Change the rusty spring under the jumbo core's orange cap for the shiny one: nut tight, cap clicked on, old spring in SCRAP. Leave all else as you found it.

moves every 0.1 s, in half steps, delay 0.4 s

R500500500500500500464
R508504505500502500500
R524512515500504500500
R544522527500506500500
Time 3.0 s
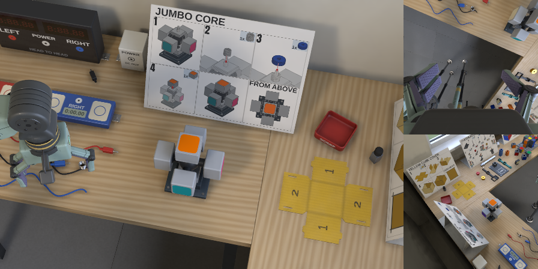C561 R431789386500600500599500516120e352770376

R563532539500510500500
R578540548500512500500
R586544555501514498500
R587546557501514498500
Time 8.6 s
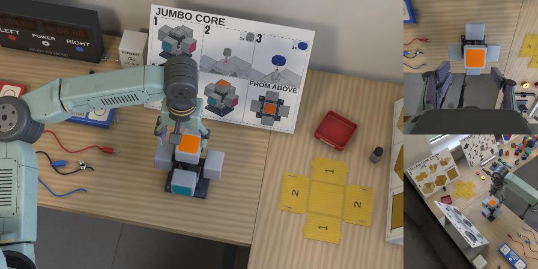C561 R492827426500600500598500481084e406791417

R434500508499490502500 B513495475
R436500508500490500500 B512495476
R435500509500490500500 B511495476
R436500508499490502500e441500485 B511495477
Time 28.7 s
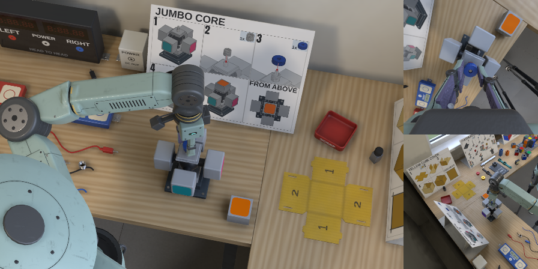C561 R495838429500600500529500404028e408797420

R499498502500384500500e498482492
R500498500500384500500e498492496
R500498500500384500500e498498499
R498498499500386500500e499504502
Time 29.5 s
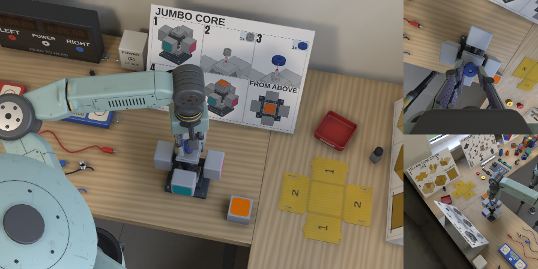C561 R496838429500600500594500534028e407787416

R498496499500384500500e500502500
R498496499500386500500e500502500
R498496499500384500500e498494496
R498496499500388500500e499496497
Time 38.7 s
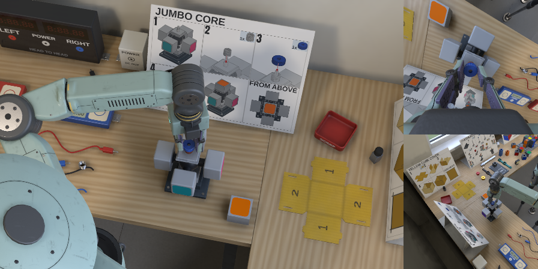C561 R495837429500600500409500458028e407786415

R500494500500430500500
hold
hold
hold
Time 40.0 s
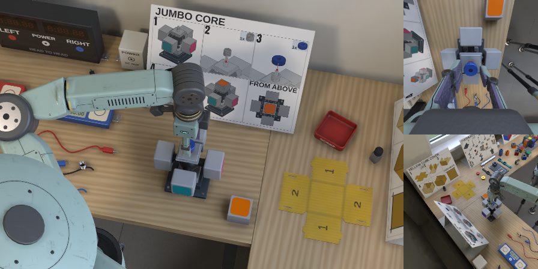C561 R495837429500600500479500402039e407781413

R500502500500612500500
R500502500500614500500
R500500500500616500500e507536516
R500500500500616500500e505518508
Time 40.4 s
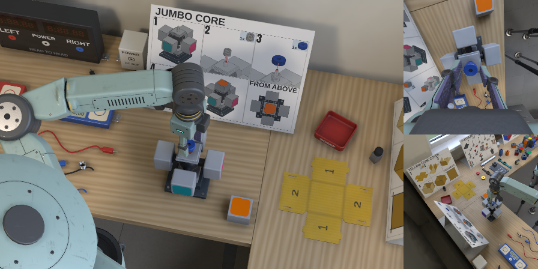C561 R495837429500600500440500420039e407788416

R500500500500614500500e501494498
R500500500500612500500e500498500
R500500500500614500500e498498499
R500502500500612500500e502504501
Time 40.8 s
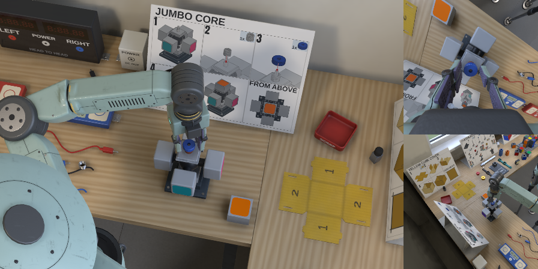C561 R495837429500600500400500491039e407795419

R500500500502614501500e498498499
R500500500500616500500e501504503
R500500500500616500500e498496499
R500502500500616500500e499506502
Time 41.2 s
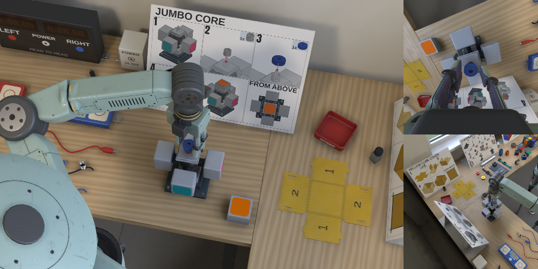C561 R495837429500600500425500567039e407794419

R500500500500612500500e498500499
R500500500500614500500e500502500
R500500500500612500500e499494497
R500500500500616500500e501506503
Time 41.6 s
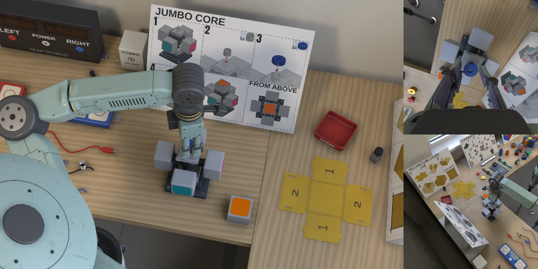C561 R495837429500600500500500600039e408795419

R500500500500616500500e498498499
R500500500500614500500e502502501
R500500500500612500500e498498499
R500500500500612500500e500502500
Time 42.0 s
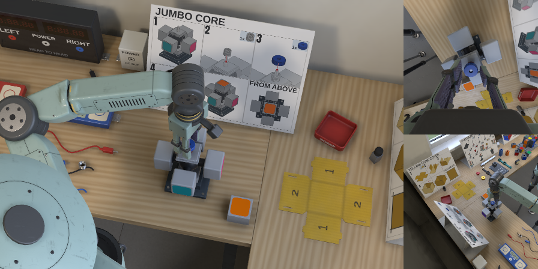C561 R495837429500600500574500567039e408795419

R500502500500616500500e498492496
R500502500500614500500e500502500
R500500500500612500500e501494498
R500500500500614500500
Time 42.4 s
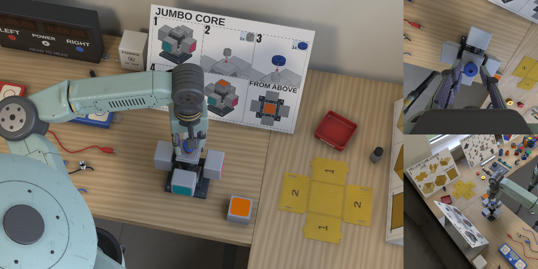C561 R495837429500600500600500490039e407795419

R500500500500612500500e506530513
R500502500500590500500
R500500500500546500500
hold
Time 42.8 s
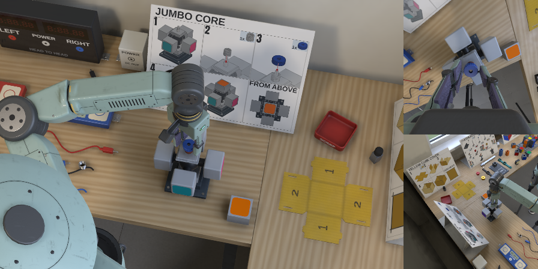C561 R495837429500600500560500420039e407795419

hold
R502500501500500500479
hold
R500500500
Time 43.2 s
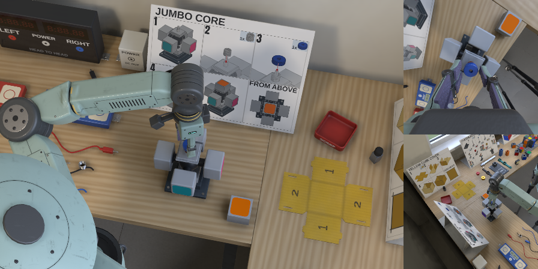C561 R495837429500600500523500403039e408800421

hold
hold
hold
hold
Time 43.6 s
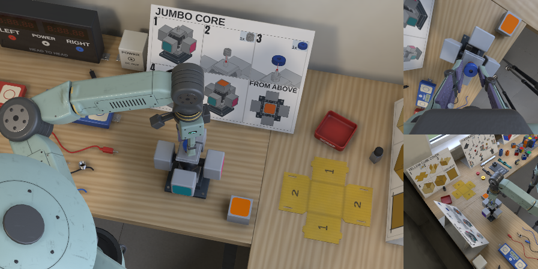C561 R496837429500600500523500403029e408800421

hold
R500500500500478500500
R500500500500442500500
R500500500500414500500
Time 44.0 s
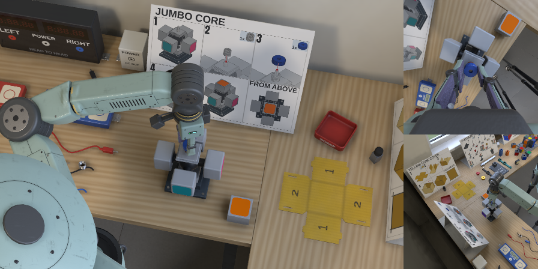C561 R496837429500600500523500403028e408800421

R500498500500404500500e493456481
R498498499500402500500
R498498499500404500500
R498498499499404502500
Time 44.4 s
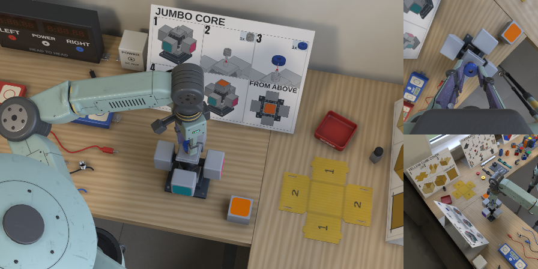C561 R496837429501600500555500417028e408796420

R500498500499404502500e501478491
R498496499500402500500e501486494
R498496499500404500500e502502501
R498496499499404502500e503496499
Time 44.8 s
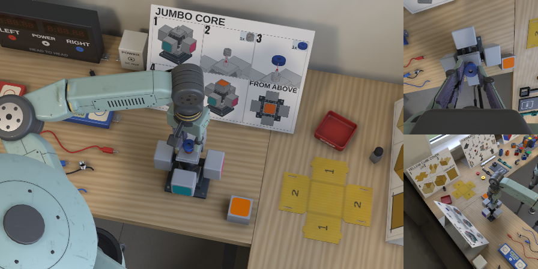C561 R496837429500600500596500473028e407787416

R500496500500404500500e502506504
R500498500500424500500e500508504
R500500500500464500500
hold
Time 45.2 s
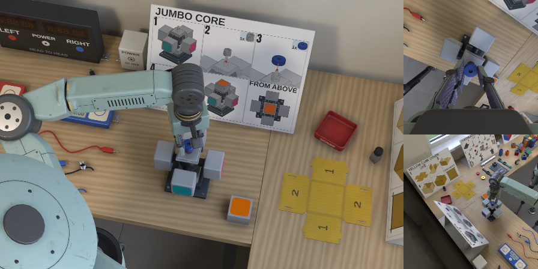C561 R495837429500600500591500541028e407786415

hold
R503482499500504500500
R508466498500508500500
R533464497500512500500
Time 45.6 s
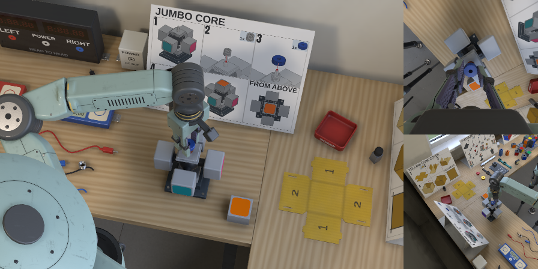C561 R495837429500600500572500570028e407787416

R563478497500514500500
R589498497500516500500
R602516495500520500500
R600538494501520498500
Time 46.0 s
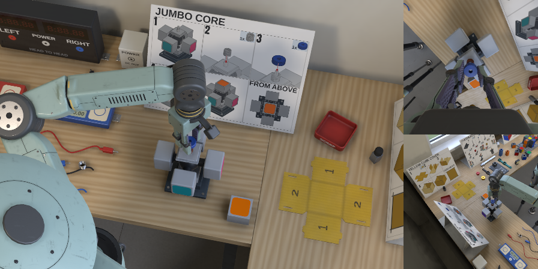C561 R498831429500600500575500566028e410785416

R593560494501520498500
R576578495501522498500
R564592495501522498500
R547602496501522498500
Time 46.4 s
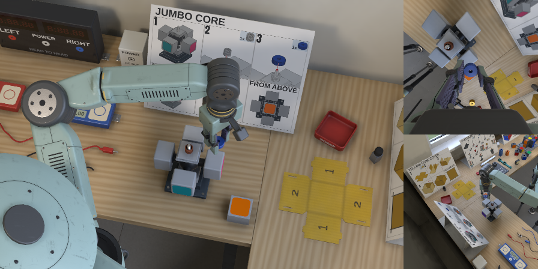C561 R518834428499600499583501556028e429785424

R534608498501522498500
R522608499499520497500
R513598498499518497500
R506582499501514498500
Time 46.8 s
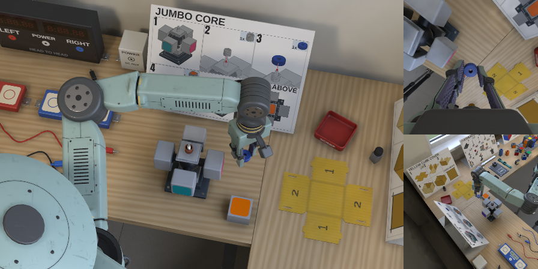C561 R532852427499600500591501542028e442794429

R503564499501510498500
R501544498
R500528500
R500516500
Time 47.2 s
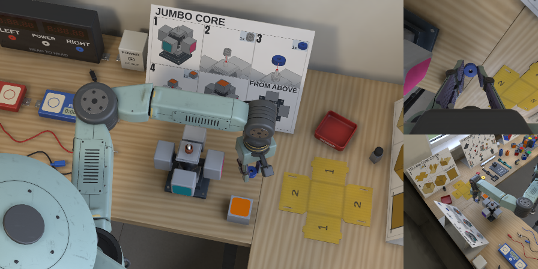C561 R535873426500600500595500530028e445804432

hold
hold
R500502500500500500514
hold
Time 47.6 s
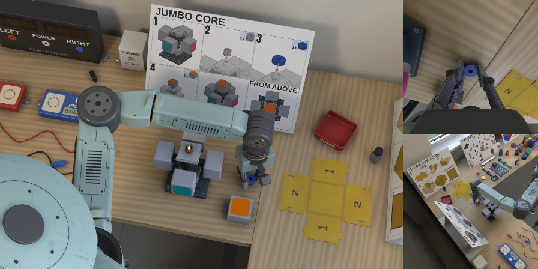C561 R536879426500600500596500528028e446808432

hold
hold
hold
hold
hold
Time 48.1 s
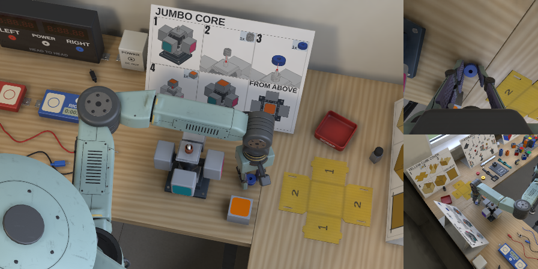C561 R536880426500600500596500528036e446808432

hold
R500480500500500500494
R500458500502502501500
R500432500506508501500
R500412500508514503500
R491398499511516505500
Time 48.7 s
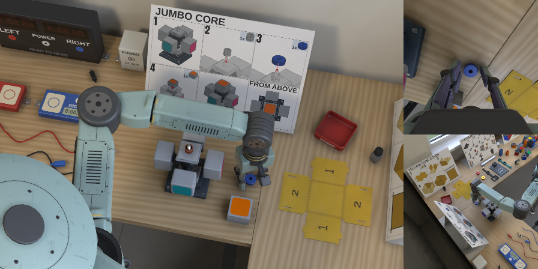C561 R536879426500600500596500528042e446807432

R479396499512516503500
R467394501512518503500
R452402501512518503500
R437414503512518503500
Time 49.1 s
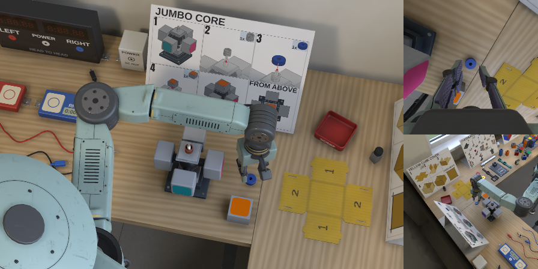C561 R535864426499600504598500521036e445797430

R424422505512518500500
R412434505509516501500
R405448505506516501500
R402470505503516502500
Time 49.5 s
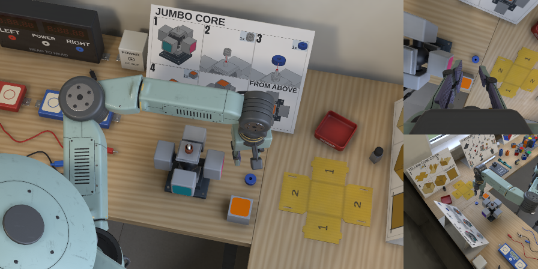C561 R527842426499599514600500508036e436786425

R407494506499516502500
R429520505499512502500
R457540504499508502500
R480552502499504502500
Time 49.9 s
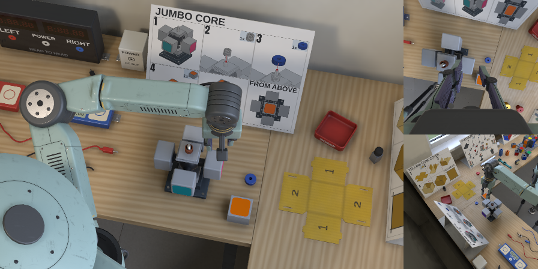C561 R509829427502598521600499496036e416784419

R493552500
R498540499
R502528501
R500514500
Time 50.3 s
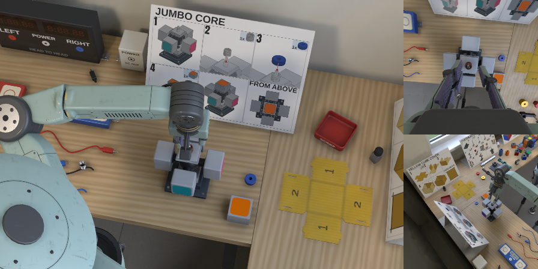C561 R496834428503598521599500488036e405791416

R500504500
hold
R500500500500500500464
hold
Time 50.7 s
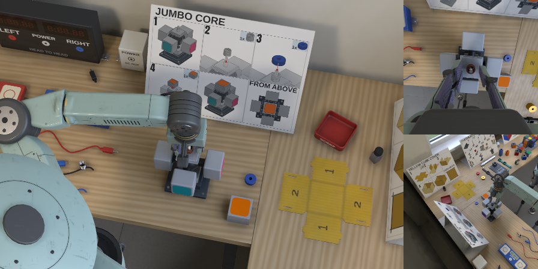C561 R495841428503598520599500487036e404793417

hold
hold
hold
hold
